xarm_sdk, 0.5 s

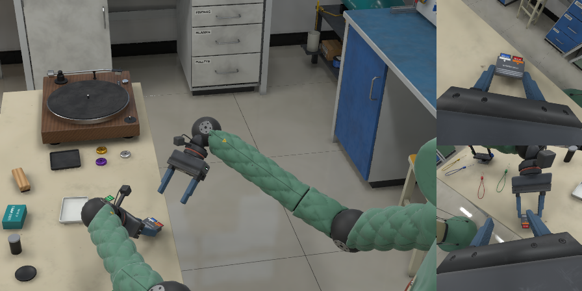R 911 -292 945, 1 79 -61, 100 0 1, 70. L 974 -236 832, -15 -74 -66, -98 19 1, 59. Camera -20 914 2109, 46 -70 -55, -83 -55 2
right.set_servo_cartesian([911.4, -292.1, 945.2, 178.9, -52.3, 91.0])
right.set_gripper_position(542)
left.set_servo_cartesian([973.9, -236.2, 831.7, 179.4, -48.8, -100.6])
left.set_gripper_position(456)

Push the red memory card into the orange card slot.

right.set_servo_cartesian([907.8, -295.3, 949.0, 179.1, -52.4, 91.0])
left.set_servo_cartesian([972.0, -240.3, 815.8, 179.3, -48.7, -102.0])
left.set_gripper_position(380)
